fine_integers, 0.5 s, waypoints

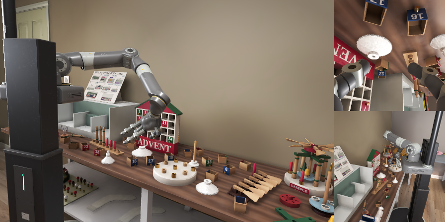R 245 -424 167, 40 42 -82, -72 69 0, 61, tips 0 -44 176, 30 125 157, 0 41 178, -30 125 157. Base. Camera -847 -867 517, 95 28 -16, 29 -96 5
24486,-42414,16696,-10006,23513,3163,6075,0,-4354,17635,3034,12477,15671,0,4051,17793,-3034,12472,15664,0,0,0

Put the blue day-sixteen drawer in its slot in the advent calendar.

19455,-40826,10853,-14160,21735,4491,6089,0,-4316,17632,3034,12453,15687,0,4033,17798,-3034,12476,15659,-2,0,2
